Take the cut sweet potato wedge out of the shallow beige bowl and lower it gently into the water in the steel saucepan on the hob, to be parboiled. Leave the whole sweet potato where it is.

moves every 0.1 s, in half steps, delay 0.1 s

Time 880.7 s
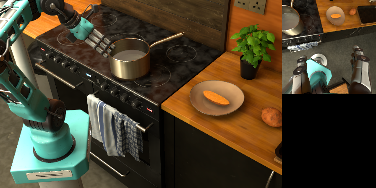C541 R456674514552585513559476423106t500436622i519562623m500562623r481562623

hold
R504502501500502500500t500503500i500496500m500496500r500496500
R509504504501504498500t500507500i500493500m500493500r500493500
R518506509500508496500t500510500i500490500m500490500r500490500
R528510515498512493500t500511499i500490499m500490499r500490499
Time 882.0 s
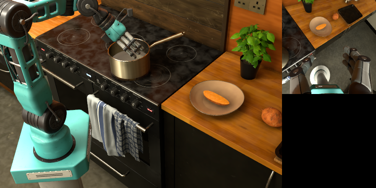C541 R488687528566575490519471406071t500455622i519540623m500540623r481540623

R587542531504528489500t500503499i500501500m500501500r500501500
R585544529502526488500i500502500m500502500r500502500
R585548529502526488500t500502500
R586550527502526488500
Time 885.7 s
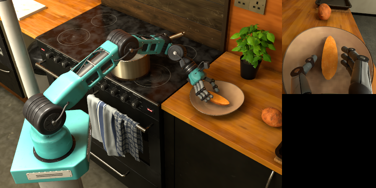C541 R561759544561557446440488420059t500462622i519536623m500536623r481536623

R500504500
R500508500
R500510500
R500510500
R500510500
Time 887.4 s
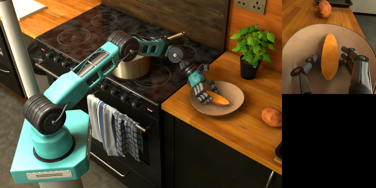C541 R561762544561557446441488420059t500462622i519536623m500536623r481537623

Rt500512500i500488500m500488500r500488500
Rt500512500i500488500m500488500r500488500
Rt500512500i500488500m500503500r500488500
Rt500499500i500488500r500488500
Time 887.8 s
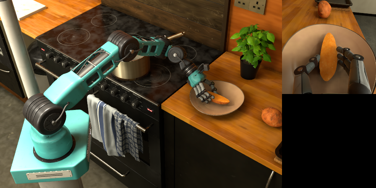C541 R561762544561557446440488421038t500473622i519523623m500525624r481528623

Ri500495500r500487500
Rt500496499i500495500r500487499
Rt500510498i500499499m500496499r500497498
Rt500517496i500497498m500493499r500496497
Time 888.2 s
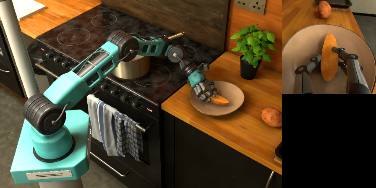C541 R561761544561557445440488421042t500473622i519514623m500530623r481521625

Rt500521493i500495497m500491498r500493496
Rt500517494m500489498r500491497
R500502500t500515495m500486498
Rt500513496
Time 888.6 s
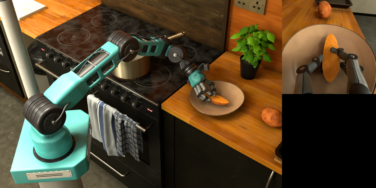C541 R561761544561557446441488420037t500479621i519510621m500531623r481521623

hold
R499500502
hold
Rt500512497i500500501m500486498
Rt500509498i500502501m500489498r500493499
hold
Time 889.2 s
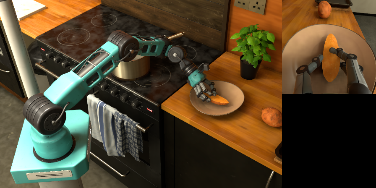C541 R561761544561557446441488420037t500479621i519508621m500531623r481521623

R500496500
R500490500
R498476499
R497462501
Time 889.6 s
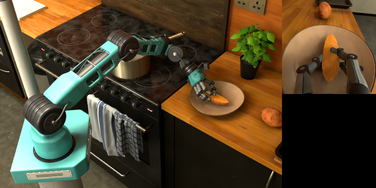C541 R561760544561557446441488420037t500479622i519510621m500531623r481521623

R494456504
R492456505t500512496i500499500m500488498r500493498
R489464506t500513496m500487498r500492498
R492474505t500515495i500498500
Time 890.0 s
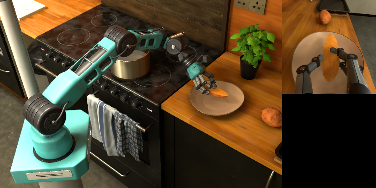C541 R559751545562557446441489420037t500479622i519509621m500531623r481521623

R495486502
hold
Ri500499499m500486497r500491498
hold
hold
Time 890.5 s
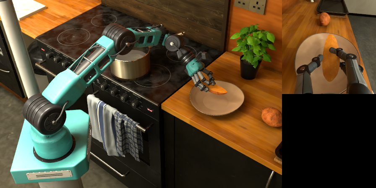C541 R558748546561557446441488420037t500479622i519508621m500531623r481521623

R494492504500498500500
R485484511500494500500
R472474522500488500500
R461466530499484502500
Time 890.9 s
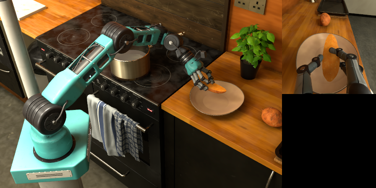C541 R558747547562557446442488420037t500479622i519507620m500531623r481521623

R446462541499478502500
R431464551499474502500
R423466556499472504500
R418470558499470504500
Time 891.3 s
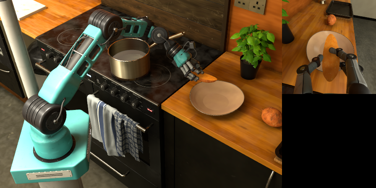C541 R548740554569558456454488412037t500479622i519507620m500531623r481521623

R417474560499470502500
R414474561499468502500
R416476558500468504500
R414476557500470504500
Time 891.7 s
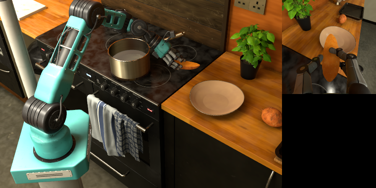C541 R527733569577559474478486403037t500479622i519507620m500531623r481521623

R415478555501470503500
R412478556501468503500
R413478554500466504500
R413478554500466504500
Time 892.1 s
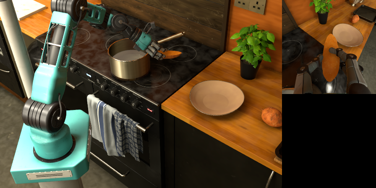C541 R508728582579561493502486401037t500479622i519507620m500531623r481521623

R412480552502466505500
R412484552502466505500
R417490548500468504500
R423498543500470504500
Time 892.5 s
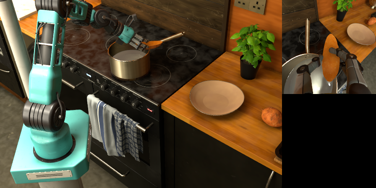C541 R488723594576563514528488405037t500479622i519507620m500531623r481521623

R437502536500476504500
R451504528500480504500
R464504521500486504500
R478504513499492504500
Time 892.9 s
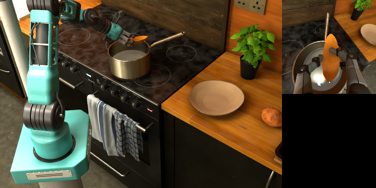C541 R475724602571565527544489411037t500479622i519507620m500531623r481521623

R486502508499494502500
hold
hold
hold
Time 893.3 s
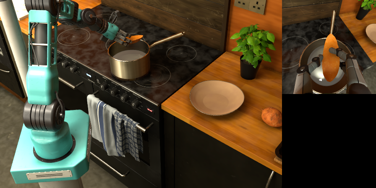C541 R470724604568567531550490414037t500479622i519507620m500531623r481521623

R502502501499500504500r500492498
R502506501497500507500
R500510500493500512500
R500514500492500516500
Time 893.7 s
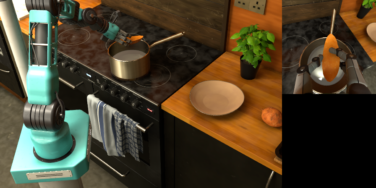C541 R470725604566569531550490414037t500479622i519507620m500531623r481521623

R502520501491500524500
R502524501487500527500
R504528501486500531500
R502532501485500533500
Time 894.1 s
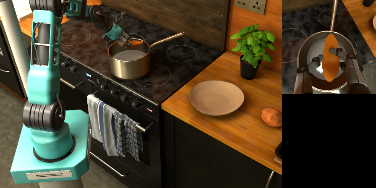C541 R471729604555579526551492415037t500479622i519507620m500531623r481521623

R502534501485500533500
R502534501487500529500
R504534501488500525500
R502532501491498524500
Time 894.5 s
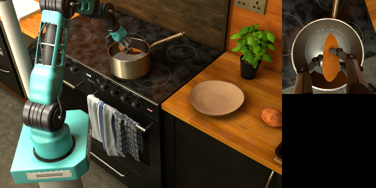C541 R470736604535592516553495415037t500479622i519507620m500531623r481521623

R502530501493500519500
R502530501494500515500
R499528502496500511500
R502526501498500506500
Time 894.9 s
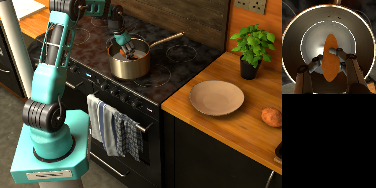C541 R470744604519598509554497416037t500479622i519507620m500531623r481521623

R500522500
R500516500
R500506500500500500500
hold
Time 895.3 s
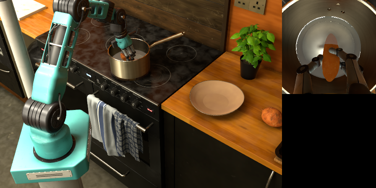C541 R471748604516598508554498416037t500479622i519507620m500531623r481521623

Rt500510497i500503501m500488497r500496499
hold
Rt500507498i500502501m500491499r500497500
R500500500t500503499i500499500m500497500r500498500
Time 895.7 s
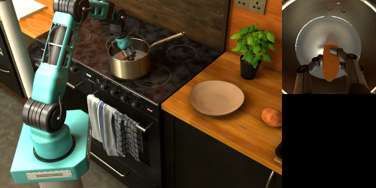C541 R471749604516598508554498416037t500479622i519509621m500531623r481521623

Rt500499500i500498499m500500501r500499500
Ri500499499r500500499
Rt500499500m500501500
Rt500499500i500502500r500501500
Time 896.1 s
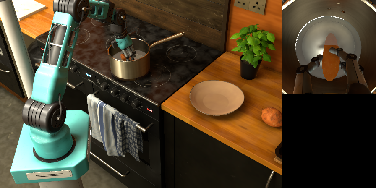C541 R471749604516598508554498416040t500478622i519508621m500532623r481522624

Rt500497500i500504501m500503500r500503500
Rt500492500i500511502m500506500r500507500
Rt500489500i500518502m500509500r500509500
Rt500488500i500521502m500511500r500511500
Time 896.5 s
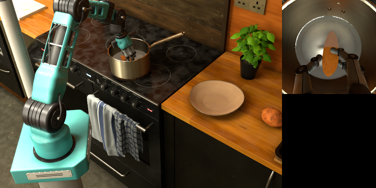C541 R471749604516598508554498416045t500475622i519512621m500535624r481525624

Ri500518501m500507500r500508500
Rm500503500
Ri500506500m500499500
hold
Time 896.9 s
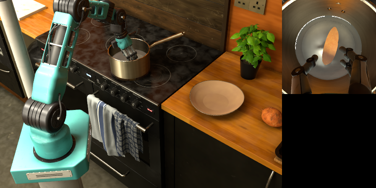C541 R471749604516598508554498416065t500464622i519533623m500544624r481535624

Rm500497500
R500494500
R500484500501500498500m500497500
R500470500502500494500m500497500
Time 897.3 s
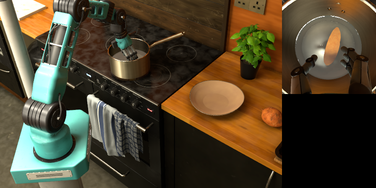C541 R471748604516598508554498416064t500463622i519535623m500542624r481536623

R498456499504500491500m500496500
R497440497508500484500
R498426495510500478500m500497500
R494420493510500474500m500497500
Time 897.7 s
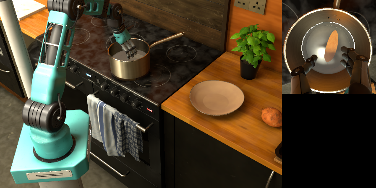C541 R471739604523597511554497416060t500463622i519535623m500538624r481536623

R493418491511502470500
R492422486515500467500
R492432482515500467500
R491440479514502469500
